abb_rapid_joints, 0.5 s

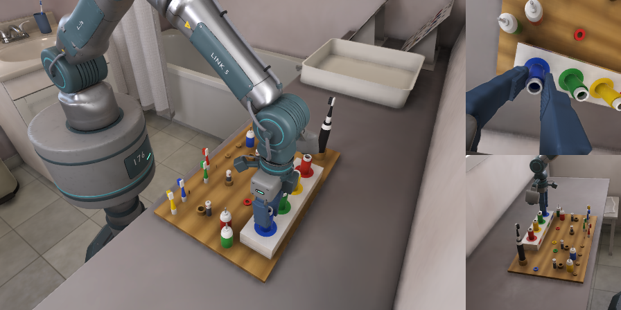R joints 18 45 84 2 51 -2, 634 -192 101, 1 3 -100, 30 95 3, 25. Torso joints 189. Camera 666 -603 616, -21 73 -65, 96 28 0
MoveAbsJ [18.2,44.7,84.0,1.9,51.3,-2.0], vmax, fine, tool0;
g_MoveTo 24.9;
Set_torso [188.7];

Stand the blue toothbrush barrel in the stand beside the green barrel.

MoveAbsJ [18.2,45.4,84.5,2.0,49.9,-2.1], vmax, fine, tool0;
g_MoveTo 0.0;
